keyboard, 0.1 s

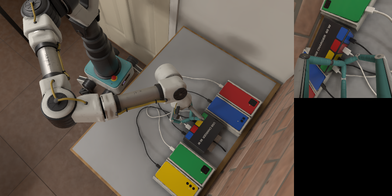R 140 950 252, 38 87 -32, -67 50 55, 0, tips 0 1 163, 7 6 167, -6 6 167. Camera 955, -6 93 36, 100 6 0

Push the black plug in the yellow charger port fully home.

> a1 z11
